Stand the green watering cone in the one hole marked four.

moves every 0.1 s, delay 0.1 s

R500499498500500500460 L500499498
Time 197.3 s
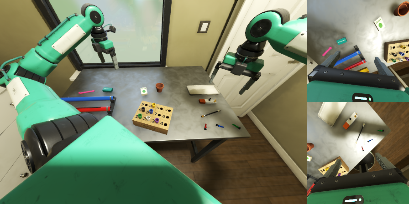C549 R578573339500600500580500440110e629533261 L439575388500600501580500440110e374560334

R495500498500498500460
R487502497501495500460
R475504495502492500460
R464506494502488500477
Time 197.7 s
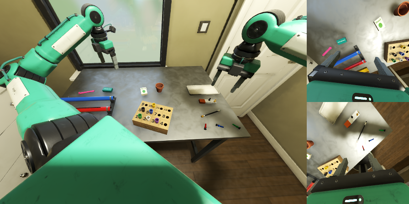C549 R574574338500600501583501444057e628533261 L439575388500600501580500440110e374561334

R456507493502485500500
R451508493503484500500
R449508492503484500500e481501519
R449509492503483500500e478502521 L501498499
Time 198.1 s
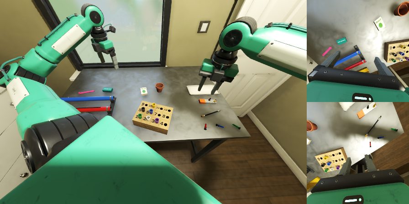C549 R555578336500600505593502463044e623535267 L439575388500600501580500440110e374561334

R449509492503483500500e477503521
R449509492503483500500e476505521
R450509492503483500500e473503521
R449509492503483500500
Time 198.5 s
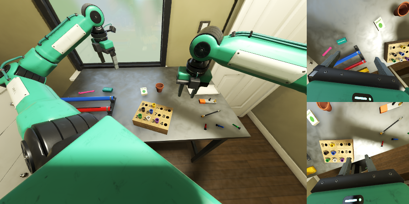C549 R534582333499600509599502488044e613535276 L439575388500600501580500440110e375560334

R449510493503483500500
R448511493503483501500
R449511493503483500500
R450512493503483500500
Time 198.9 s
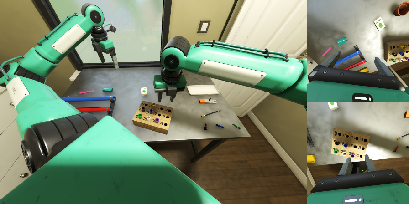C549 R514586331497599512599502510044e601537285 L440575388500600501580500440110e375560334

R451514493503483500500
R452516493502483500500e463507515
R457518495502485500500
R467519497503487500500 L500499498
